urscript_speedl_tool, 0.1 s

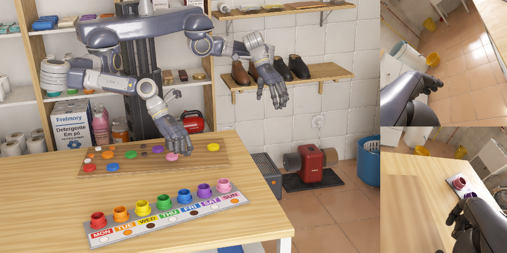R -79 646 1238, 0 100 -1, 69 -1 -73, 27, tips 16 17 107, 16 74 107, 6 44 74, -10 40 66, -22 39 59. L 253 579 1498, 0 100 0, -47 0 89, 96, tips 15 12 123, 21 -106 124, 4 -106 125, -13 -107 122, -28 -104 102. Base. Camera 691, -3 40 91, 100 7 0

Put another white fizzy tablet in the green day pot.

speedl(in_tool([0.105, -0.196, 0.026, 0.00, 0.00, 0.00]), a=5) # right
rq_move(184) # right
set_thumb([0.008, 0.012, 0.000]) # right
set_index([0.001, 0.012, 0.000]) # right
set_middle([0.010, 0.000, 0.006]) # right
set_ring([0.000, 0.010, 0.006]) # right
set_little([0.000, 0.000, 0.000]) # right
speedl(in_tool([0.000, 0.000, 0.000, 0.00, 0.00, 0.00]), a=5) # left
rq_move(0) # left
set_thumb([0.000, 0.000, 0.000]) # left
set_index([0.000, 0.000, 0.000]) # left
set_middle([0.000, 0.000, 0.000]) # left
set_ring([0.000, 0.000, 0.000]) # left
set_little([0.000, 0.000, 0.000]) # left
set_base([0.000, 0.000, 0.00])
